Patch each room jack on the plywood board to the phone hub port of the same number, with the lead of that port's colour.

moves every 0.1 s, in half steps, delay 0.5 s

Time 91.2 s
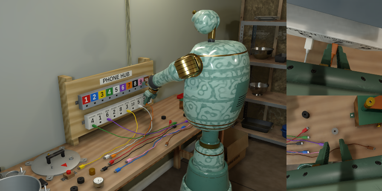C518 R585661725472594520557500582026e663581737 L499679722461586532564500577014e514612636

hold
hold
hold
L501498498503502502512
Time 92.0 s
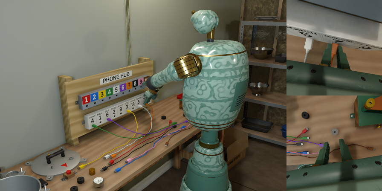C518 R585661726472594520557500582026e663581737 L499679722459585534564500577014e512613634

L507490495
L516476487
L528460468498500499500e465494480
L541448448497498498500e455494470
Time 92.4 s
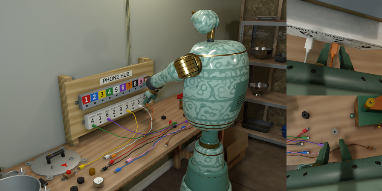C518 R585661726472594520557500582026e663581737 L499679722459584535564499577026e511613633

L555454418493498492500e449502455
L561460395490500490500e448508446
L555452386487500487500e450500447
L544438390486498486500e452484457
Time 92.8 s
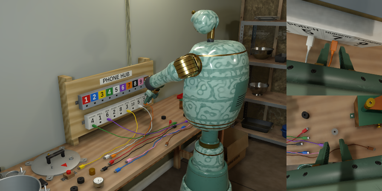C518 R585661726472594520557500582026e663581737 L502674719459584536564499576026e507613631

L530418401486498486500e452462467
L520408411486500486500e452440474
L510408426487500487500
L505418440489498491500
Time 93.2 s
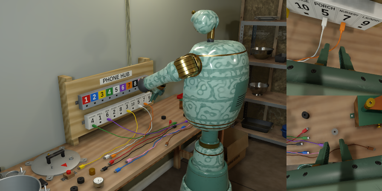C518 R585661726472594520557500582026e663581737 L514663699464588531564499576026e496613620

L502442458491498493500
L503464474
L503484487
L501494496
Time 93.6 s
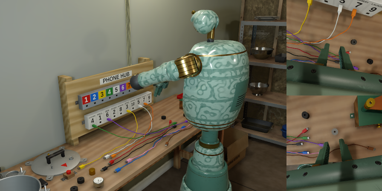C518 R585661726472594520557500582026e663581737 L519645681473593524565499576026e486602613

hold
hold
R499498502501504498500
R498494503500508497500
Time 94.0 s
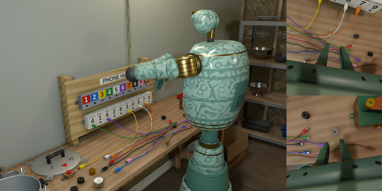C518 R585661726472594520557500582026e663581737 L519636674476595521564500577026e482593612

R492492504498516499500
R491490505498524499500
R487486507498532496500
R483482509498540496500
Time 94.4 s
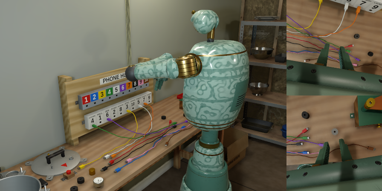C518 R585661726472594520558500582026e662581738 L520636674476595520564500577026e482593612

R480478509495548496500
R477476513495552496500
R478478511495550496500
R480480509497544498500
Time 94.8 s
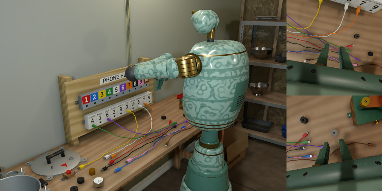C518 R583659727477595523571500571026e657580740 L520636674476595520564500577026e482593612

R485484506497536498500
R491488505497528500500
R493492505497518500500
R496494502498510499500
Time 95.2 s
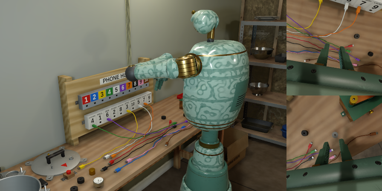C518 R578654730489596526591499541026e647579743 L519636674476595520564500577026e482593612

R497496500500506500500
hold
hold
hold
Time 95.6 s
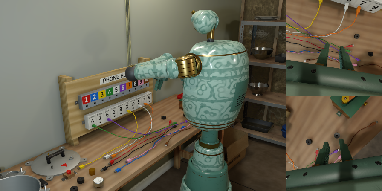C518 R576652731495597526598500520026e642578744 L519636674476595520564500577026e482593612

R501500498500498500500
hold
hold
hold
hold
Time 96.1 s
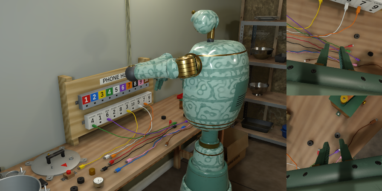C518 R575651731496597526598500517026e641578744 L519636674476595520564500577026e482593612

hold
L504506501500504500500
L509512502500510500500
L514522501502518501500e507538495
L519530502503526502500e510552490
L526544503503534502500
L532556505505542504500
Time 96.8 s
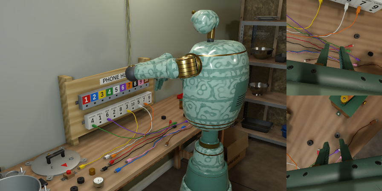C518 R575651731496597526598500518026e641578744 L520637675476595520565500576026e482593612

L539568506506552505500
L543576506508558503500
L546580506509562502500
L547580505509562502500
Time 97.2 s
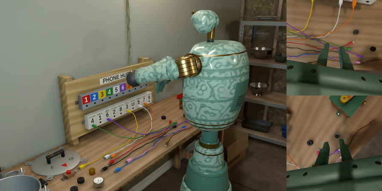C518 R575651731495597526598500518026e641578744 L524643675479594526578500563026e485603610

L547582505510564500500
R500500500 L549582506508564499500
L545582505508562499500
L542580505510560497500
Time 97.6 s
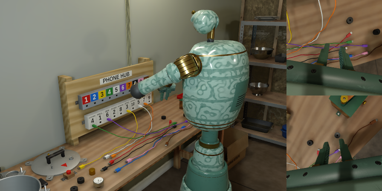C518 R575651731496597526598500518026e641578744 L532659677490592537596500527026e490620603

L533574503508556496500
L524566502507548495500
L517554501505538497500
L512542502504530498500
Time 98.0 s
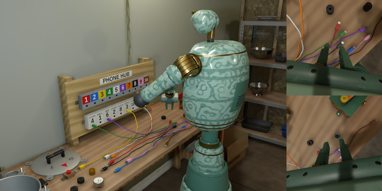C518 R575651731496597526598500518026e641578744 L542677678508590543598500481026e494628597

L508528499502522497500
L503518500501512498500
L501508498500506500500
L501502498500502500500
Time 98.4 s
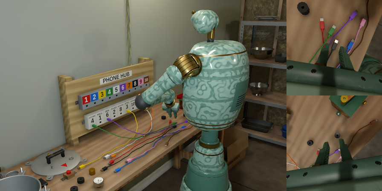C518 R575651731496597526598500518026e641578744 L548691679525587541585500448026e496630596

hold
hold
L502506501
L503516502500502500500
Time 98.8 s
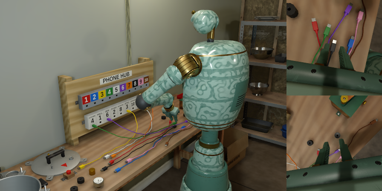C518 R575651731496597526598500518026e641578744 L549696679531587539579500439026e496630597

L506528505500504500500
L505534507500504500500
L502532504
L500528500500502500500
L501522498
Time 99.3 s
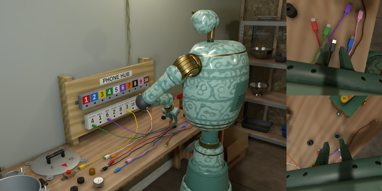C518 R575651731496597526598500518026e641578744 L550697679531587539579500438026e497631598

L501518498
L500510500
hold
hold
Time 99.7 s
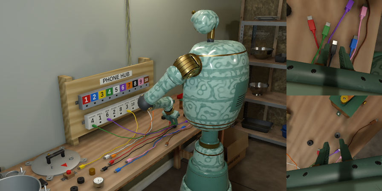C518 R575651731496597526598500518026e641578744 L550703681532587538577500437026e500633599

L498498499500500500474
hold
L500500500
hold
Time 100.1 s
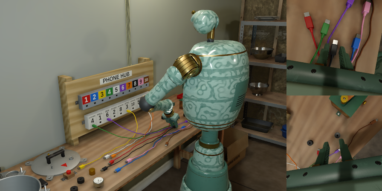C518 R575651731496597526598500518026e641578744 L550707680532587538577499436026e501634599

hold
hold
hold
hold
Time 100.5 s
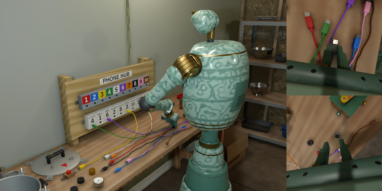C518 R575651731496597526598500518026e641578744 L550707680532587538577499436014e501633599

R496502489500510500500 L501488498500496500500
R492504481500518500500 L500472500500492500500
R490506477502520501500 L493448499502486501500
R490506474503522500500 L484428498500478500500
R487510462503532500500 L461426492500464500500
R483516448503546500500 L430436485501454498500
R476518437504556498500 L402446478501446498500
R474520430504562498500 L385454475500440500500
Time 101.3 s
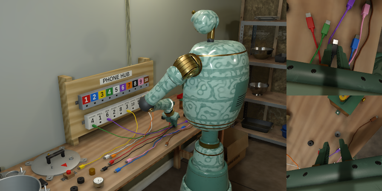C518 R574652728498597526600500510026e637579745 L550703680530587539580500439014e499633597

R473522425504564498500 L376456473500436500500
R476522424502566497500 L376458473500436500500
R475520426502566497500 L376458473500436500500
R473522425502566497500e423534465 L374460472499434502500
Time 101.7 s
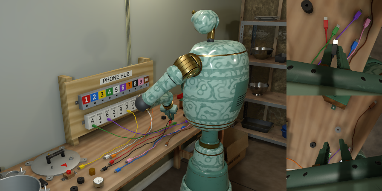C518 R571655720505596528598500482026e621583745 L539688678519586547593500464014e493629588

R471522424504566495500 L371470476499434502500e482478478
R473522425504566495500 L371484482500436500500e487482490
R473522425502566497500 L379502491502442501500e495492503
R473522425501566496500 L390516497500448503500
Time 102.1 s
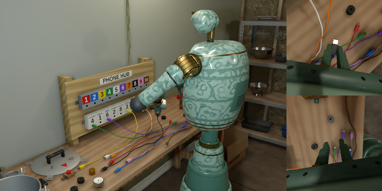C518 R565659704520595525579499439026e602592739 L513679672496586550600499509014e488625576

R473522425501566496500e471548459 L408520503499458502500
R473522425501568496500e478546460 L425516507500468500500
R471522424500568497500 L448510510500480500500
R471520424498566496500 L470502515
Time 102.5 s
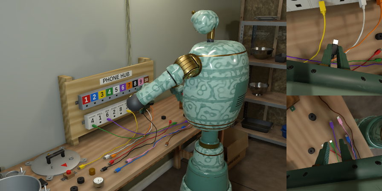C518 R559664688533593514541500409026e589602730 L486673667474587543584498554014e485622573

R473520425498566496500 L487500510
R471522424498566496500e502550458
R471522424497566498500e506548457 L503500500502500501500
R471520424497566498500e510546459
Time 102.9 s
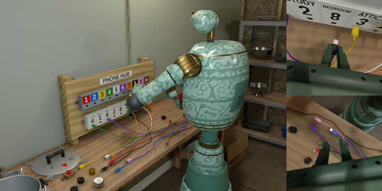C518 R553669672539592497492500400026e584613721 L467677668463587533566499576014e486622578

R470522425497566498500e512546459
R467522425497566498500e514542460
R467522425496568499500e517538462 L500498500
R470522425496568499500e516532467
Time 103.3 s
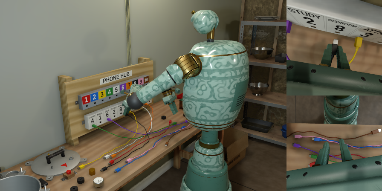C518 R547674655536591478446500416026e584624711 L464678670462587533564499577014e486622579

R472530429494566501500e518528471
R474538436494566501500e518526474
R478540447494560501500e519526477
R482540455496552502500e517524478
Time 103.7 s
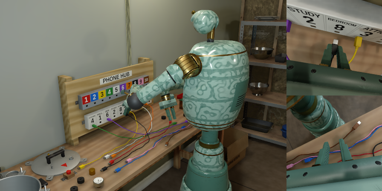C518 R541679639523589461413501451026e586633702 L464678670462586533564499577014e486622579

R485536468498542503500e515518481
R489530476499534502500e511512486
R494520482499524502500e506506489
R496510489499514502500e501502496
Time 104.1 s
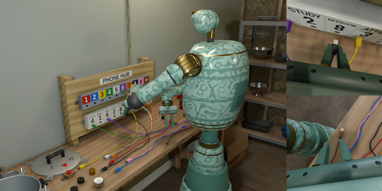C518 R535686625502588452400501498026e590639696 L464678670462586533564499577014e486622579

R498504496
hold
R500500500
hold
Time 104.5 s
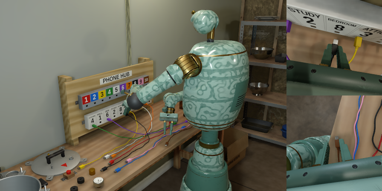C518 R532693618487587452404501527026e592642693 L464677670462586533564499577014e486622579

L500500500
R500508503 L495500503
R501518508 L491500508
R501530511500502500500 L488498511
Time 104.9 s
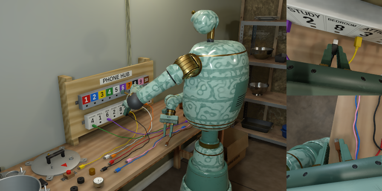C518 R531695617485587452405500530026e592642693 L464678670462586533564499577014e486622579

R501538511 L487500510
R501538508 L488502508
R501532506 L488502508
R502524501 L490500510
R500518500 L491500508
